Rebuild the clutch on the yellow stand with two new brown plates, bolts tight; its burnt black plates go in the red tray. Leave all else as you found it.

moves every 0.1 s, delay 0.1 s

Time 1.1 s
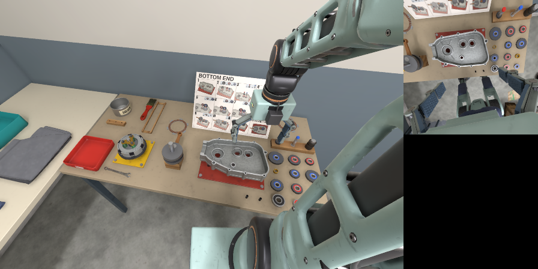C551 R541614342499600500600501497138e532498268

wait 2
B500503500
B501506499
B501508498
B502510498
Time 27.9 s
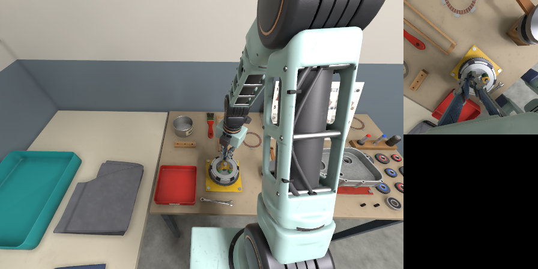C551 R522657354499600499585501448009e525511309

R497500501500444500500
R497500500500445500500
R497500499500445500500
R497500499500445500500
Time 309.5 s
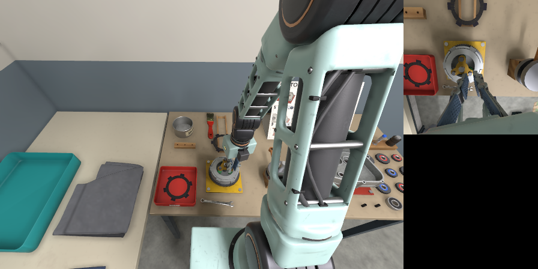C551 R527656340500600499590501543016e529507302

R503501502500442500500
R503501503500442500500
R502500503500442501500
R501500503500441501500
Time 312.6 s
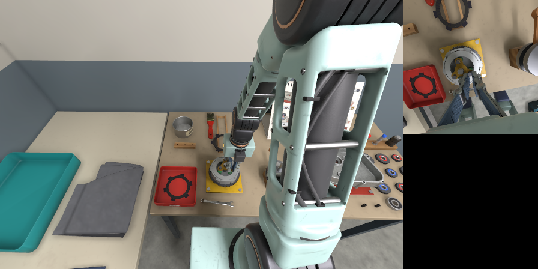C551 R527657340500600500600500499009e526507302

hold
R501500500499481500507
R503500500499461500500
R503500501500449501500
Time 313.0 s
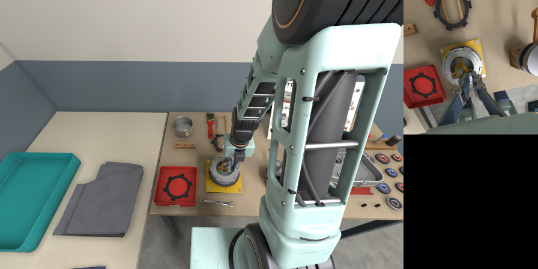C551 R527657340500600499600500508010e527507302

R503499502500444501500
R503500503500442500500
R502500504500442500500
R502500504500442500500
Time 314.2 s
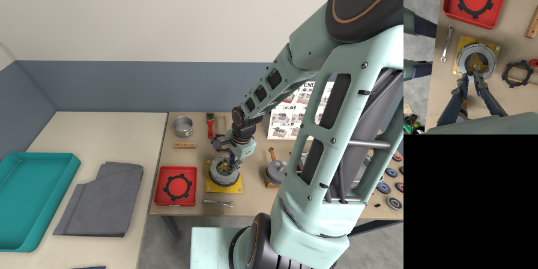C551 R528656343499600499452501588016e543509304

R500500500500500500500
hold
R500500500500501500492
R500500499500506500500
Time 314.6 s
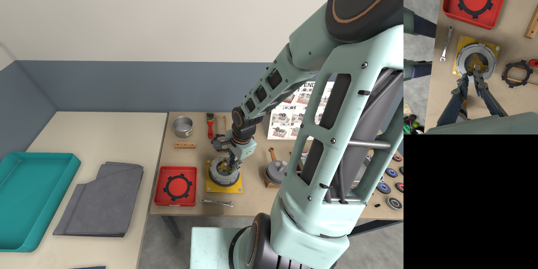C551 R528657343499600499452500588016e543509304

R500500499500514500500
R501500497500530500497
R501500497500545500500
R500500496499552500497
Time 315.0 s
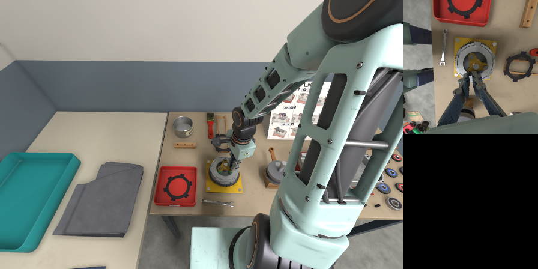C551 R528657342499600500475500597009e540508304

R499500496499555500500
R499500496499555500500
R498500496500555500500
R497500497500555499500
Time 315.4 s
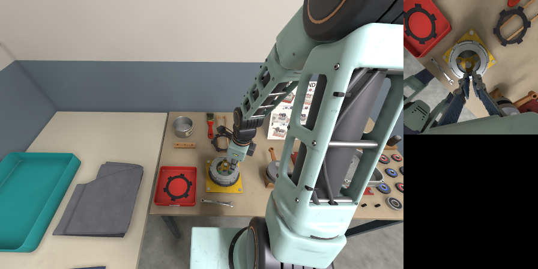C551 R528657341499600499553501585009e534507303

R497499498499554500500
R497499498499551500500
R497499499499543500500
R498499499500526500500
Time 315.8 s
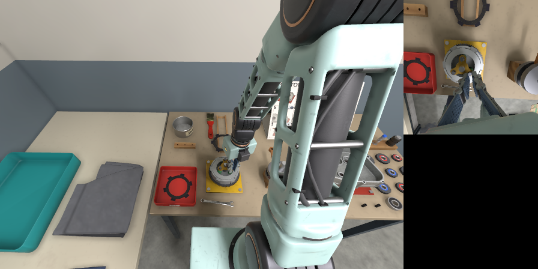C551 R527657340500600499598501521009e527507302

R499499500500509500500
hold
hold
hold
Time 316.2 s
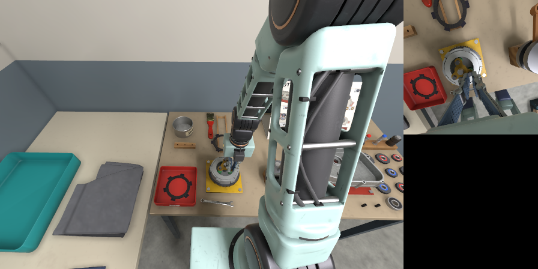C551 R527657340500600499600500497009e525507302

hold
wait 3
R501498500500481500507
R502498500500462500500
R503499501500450501500
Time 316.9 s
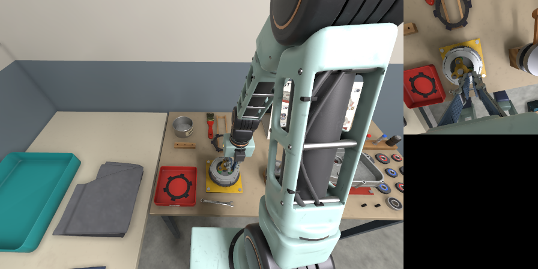C551 R527656340500600499599500517016e528507302

R503501502500445501500
R504501502500443500500
R503500503500442500500
R501500503500442500500
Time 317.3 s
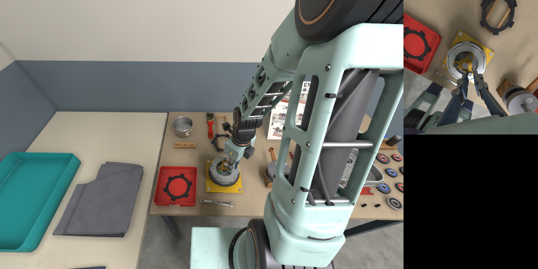C551 R528656340499600499563501578016e533507303

R501500503500442500500
R500500503500442500500
R499500504500446501500
R499500503500466501500
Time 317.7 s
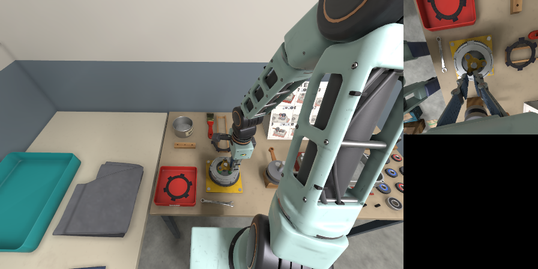C551 R528656342500600499470501595016e542509304

R500500501500488500500
hold
hold
hold
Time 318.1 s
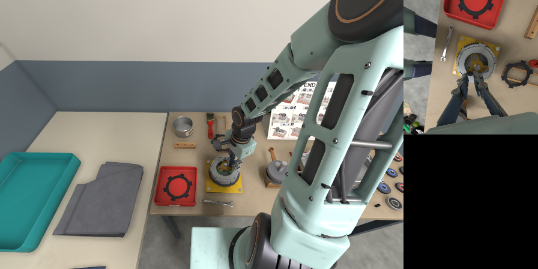C551 R528656343499600499452501588016e543509304

hold
R500501500
hold
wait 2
R501500499500506500492
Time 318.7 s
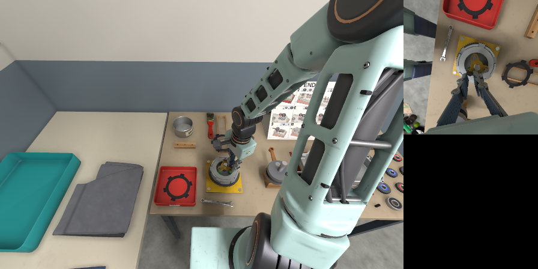C551 R528656343499600499452501588016e543509304

R501500499500514500500
R500500498500530500500
R500500496500545500497
R500500496500552500500
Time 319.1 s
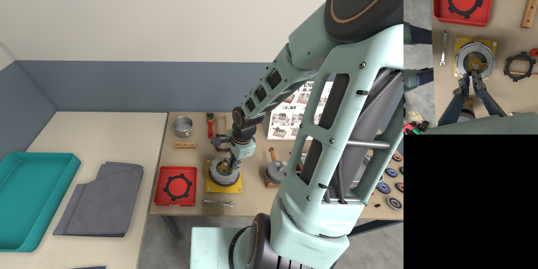C551 R528657342499600499484501599009e540508304

R499500496500554500500
R498500496499556500500
R498500497499556500500
R497500497499556500500
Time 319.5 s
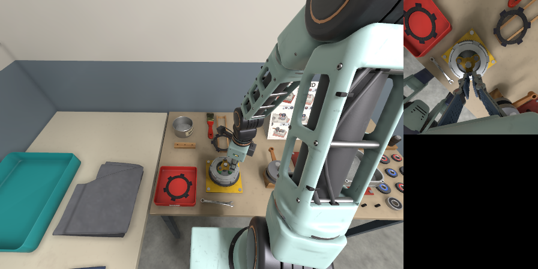C551 R528657341499600499562501579009e533507303

R497500498500554500500
R497500499500550500500
R497500499499543500500
R498500500499526500500
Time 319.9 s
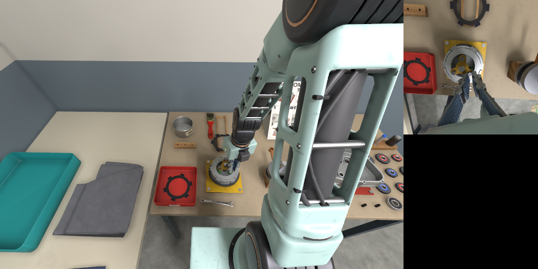C551 R527657340499600500598501520009e528507302

hold
hold
hold
R501500500500481500507
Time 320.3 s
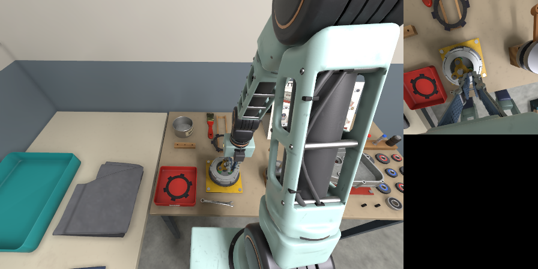C551 R527657340499600499600501497009e526507302

R502500500500462500500
R504500501500450500500
R504500502500445500500
R503500503500442500500
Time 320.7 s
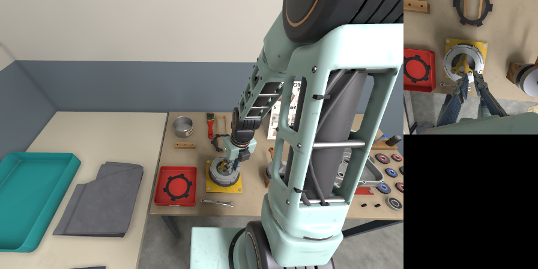C551 R527657340500600499590501543016e530507303

R502500503500442500500
R501500503500441500500e514502502
R501500503500442501500
R500500504500442501500
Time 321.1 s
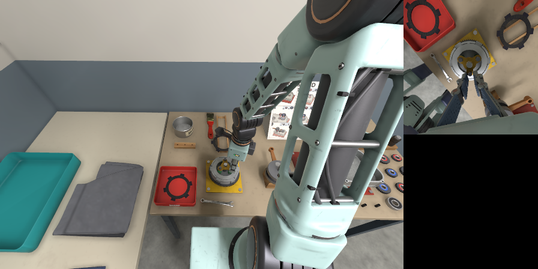C551 R528657341500600499513501599016e539508304

R500500504500447500500
R499500502500466500500
hold
hold
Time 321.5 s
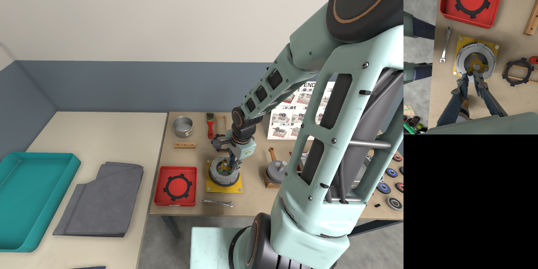C551 R528657343499600499453501588016e543509304

hold
R500500500500506500492
R501500499500514500500
R501500498500530500500
